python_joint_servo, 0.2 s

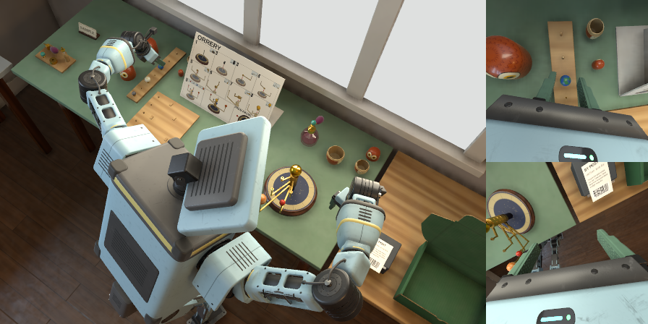R joints -3 133 31 106 127 -79 33, 448 -339 302, -1 0 -100, 0 -100 0, 110. L joints 80 84 -71 59 -70 54 -35, 463 735 75, 46 -2 -89, -4 -100 0, 41. Torso joints 437. Base. Camera -150 -503 1635, 32 35 -88, 76 -65 2
right.servo_j([-0.047, 2.318, 0.540, 1.845, 2.211, -1.379, 0.577])
right.gripper.move(0.110)
left.servo_j([1.403, 1.472, -1.232, 1.033, -1.221, 0.936, -0.610])
left.gripper.move(0.041)
torso.move(0.437)
base.move(0.000, 0.000, 0.000)

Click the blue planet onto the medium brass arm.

left.servo_j([1.388, 1.467, -1.235, 1.029, -1.212, 0.921, -0.615])
